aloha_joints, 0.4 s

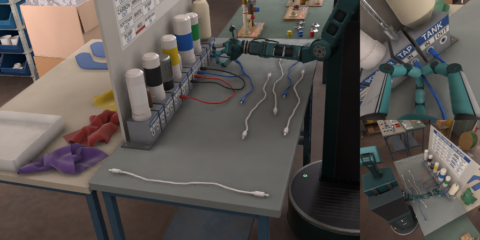R joints 109 17 70 -63 26 -145, -78 -604 42, -25 -86 -44, -40 51 -76, 3, tips 0 -6 132, 9 5 136, -10 6 137. Torso joints 661. Base. Camera 1778 -41 850, -80 -33 -50, -32 94 -12
[1.904, 0.293, 1.227, -1.095, 0.446, -2.525, 0.02, 0.000, -0.006, 0.132, 0.009, 0.005, 0.136, -0.010, 0.006, 0.137, 0.661, 0.000, 0.000, 0.000]

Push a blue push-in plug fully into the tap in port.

[1.901, 0.319, 1.187, -1.066, 0.448, -2.556, 0.00, 0.000, -0.002, 0.130, -0.003, -0.002, 0.126, 0.004, -0.002, 0.126, 0.661, 0.000, 0.000, 0.000]
